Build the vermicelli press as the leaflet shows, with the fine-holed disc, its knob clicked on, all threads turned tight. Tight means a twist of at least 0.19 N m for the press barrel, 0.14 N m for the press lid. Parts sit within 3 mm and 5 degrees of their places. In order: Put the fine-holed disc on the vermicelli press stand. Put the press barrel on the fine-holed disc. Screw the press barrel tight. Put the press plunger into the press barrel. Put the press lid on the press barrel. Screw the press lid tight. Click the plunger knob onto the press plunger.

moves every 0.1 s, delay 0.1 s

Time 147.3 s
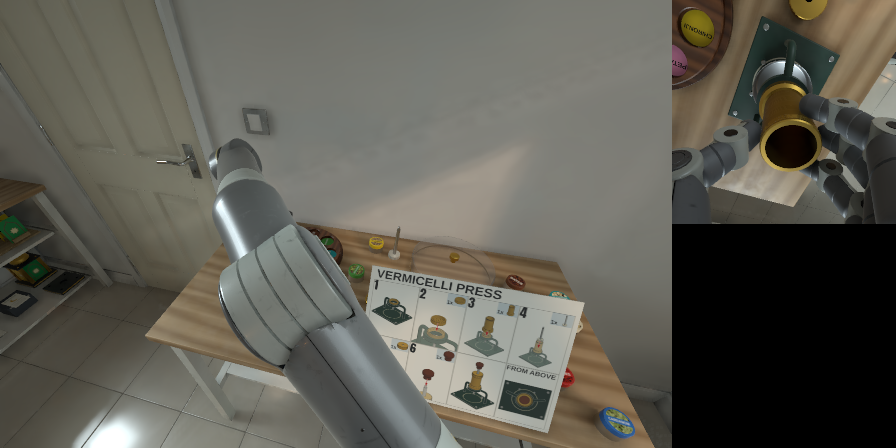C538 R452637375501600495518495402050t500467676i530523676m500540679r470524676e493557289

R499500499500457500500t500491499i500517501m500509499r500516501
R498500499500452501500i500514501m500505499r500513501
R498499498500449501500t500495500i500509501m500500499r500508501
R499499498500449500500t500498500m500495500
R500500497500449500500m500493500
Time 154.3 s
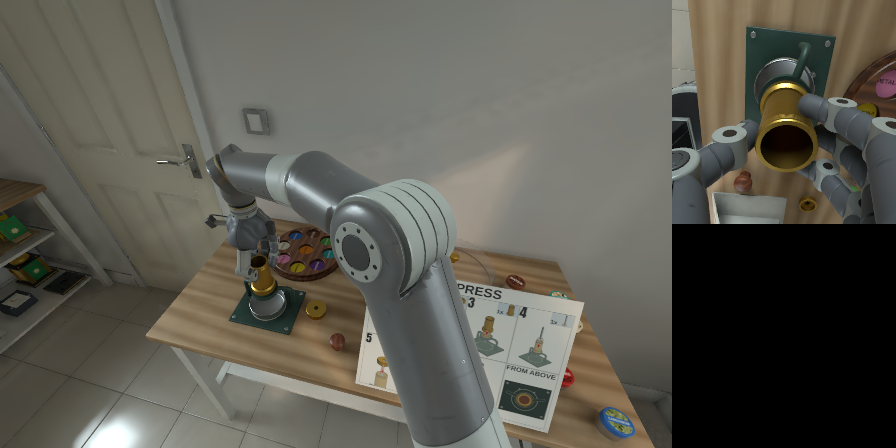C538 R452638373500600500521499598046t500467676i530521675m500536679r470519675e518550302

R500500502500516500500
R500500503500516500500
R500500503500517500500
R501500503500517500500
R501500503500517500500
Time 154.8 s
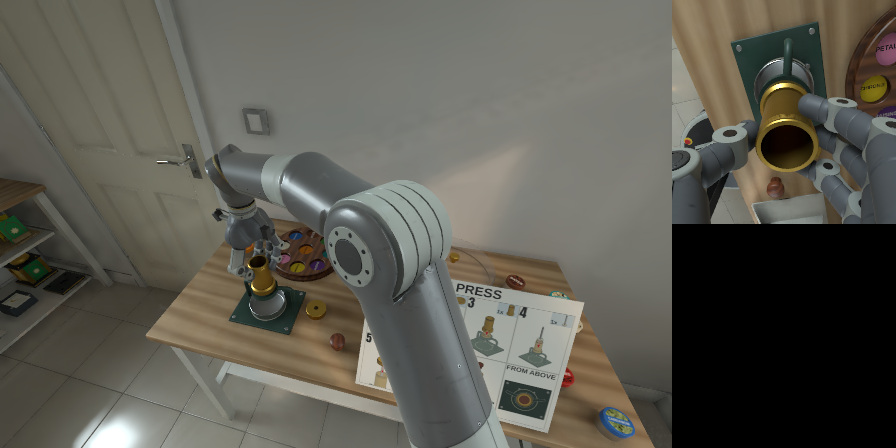C538 R452638373500600501551499586046t500467675i530521675m500536679r470519675e516550300

R501500502500517500500i500497499m500479495
R501500502500520501500
R502500502500532501500e499501500
R502500502500544500500
R502500502500549500500
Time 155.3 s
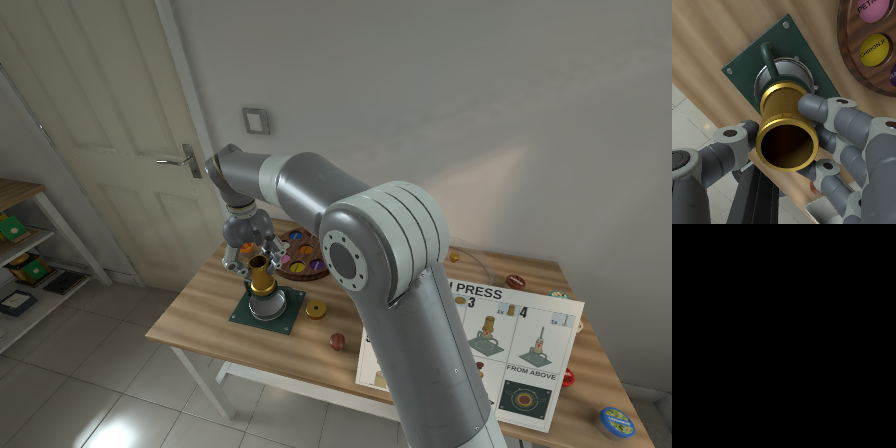C538 R452637373500600501589499545046t500467676i530521675m500536679r470519675e515550299

R502500501500551500500
R503500501500551500500
R503500500500551500500
R503500500500551500500
R503500499500551500500
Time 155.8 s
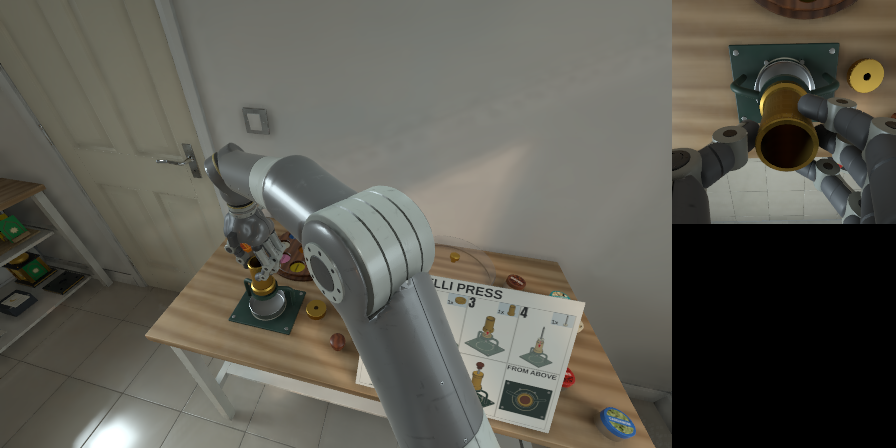C538 R452637373500600501592500461046t500467676i530521675m500536679r470519675e511550296

R503500498500551500500
R502500498500549500500
R502500498500536500500
R502500497500521500500
R502501497500514500500e495499495
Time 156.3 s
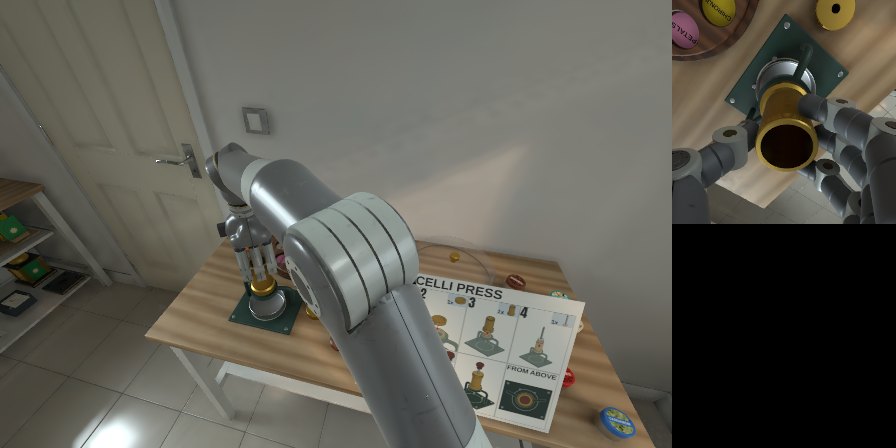C538 R452637373500600500535500406046t500467676i530520675m500536679r470519675e507550293

R502501497500513500500e484501488
R501500497500512500500e478504484
R501500497500507500500
R501500497500503500500
hold
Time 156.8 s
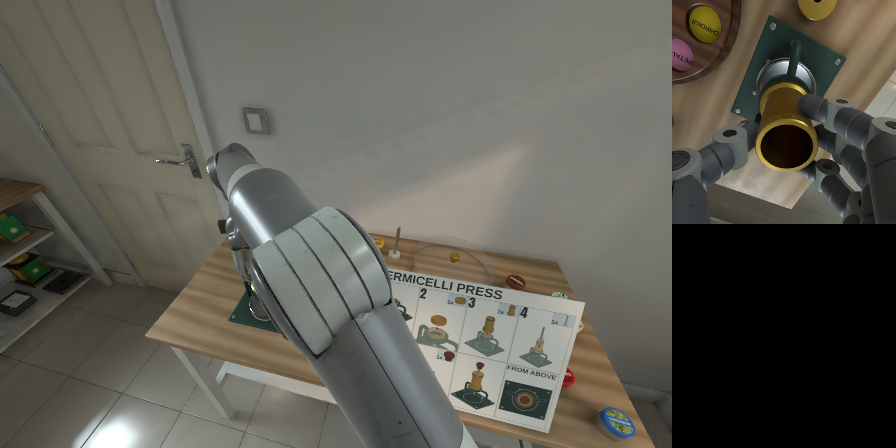C538 R452638373500600500517500401046t500467676i530520675m500536679r470519675e500551289

hold
R500499499
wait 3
R500499500
hold
hold
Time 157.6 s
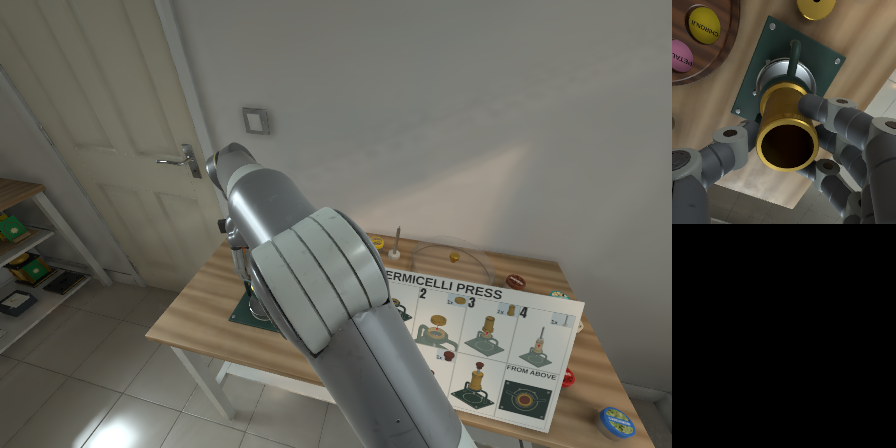C538 R452638374500600500516500401046t500468676i530521675m500536679r470519675e500552289

hold
R501500497500499500500t500519494i500498499m500480495
R501500496500497500500t500509498i500499500m500491499e498499495
R501500496500493500500t500499500i500501500m500501500r500501500e495500494
R501500497500487500500t500499500i500502500m500502500r500502500
R501501498500476500500t500499499i500504500m500504500r500504500
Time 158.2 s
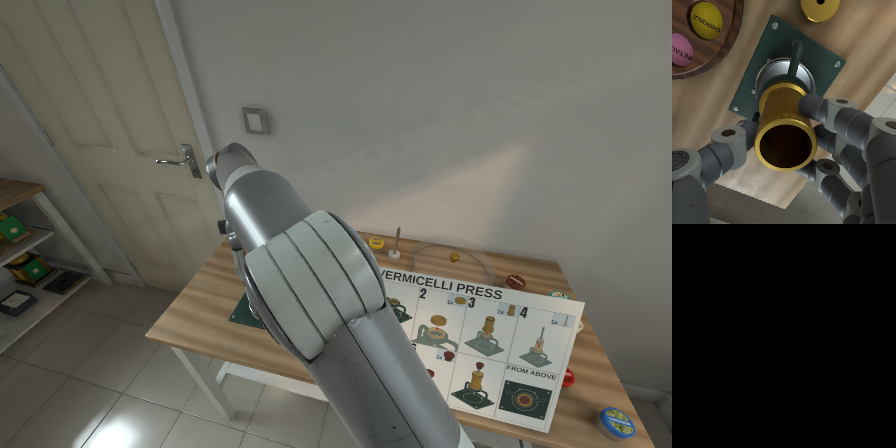C538 R452638373500600500527500404049t500464676i530521675m500537679r470520675e499552288

R501501498500465500500t500498499i500505500m500505500r500505500
R500500499500456500500t500493500i500514502m500508500r500515502
R500500499500451500500t500493500i500514502m500504499r500515502
R501500500500449500500i500512502m500499499r500513502
R501500500500449501500t500499500r500507501
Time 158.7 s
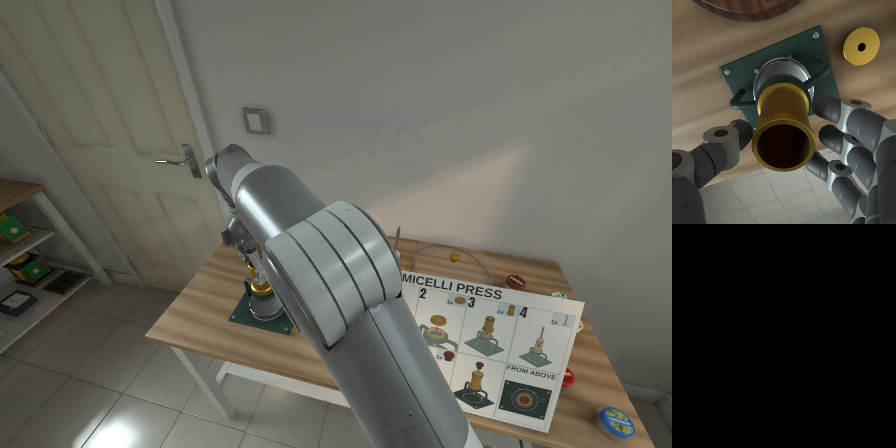C538 R452638373500600500585500447062t500458676i530535677m500543678r470534677e503551290

R500499501500449501500i500503501r500504501
R500500501500449500500i500502500
R500500501500450500500
R500500500500450500500i500501500
R501499500500450500500
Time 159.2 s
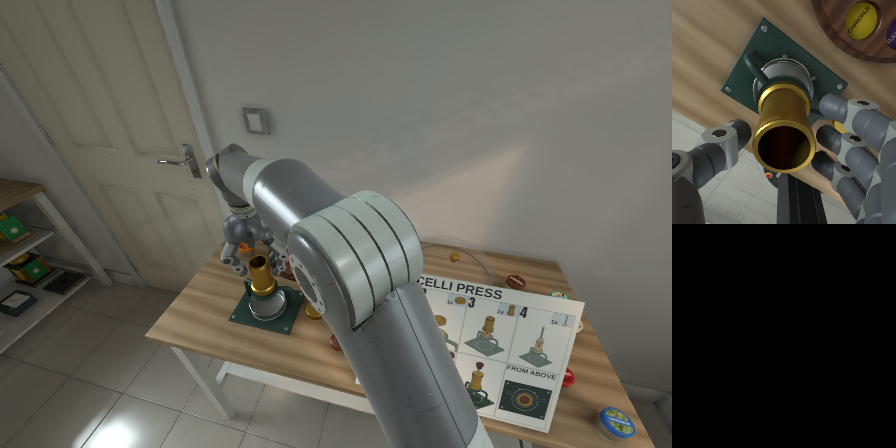C538 R452638373500600501587499550060t500457676i530540678m500541678r470539678e509550294

R500500500499449500500
R500500500499449500500
R500500500500450501500
R500500500500450501500
R500500500500449500500
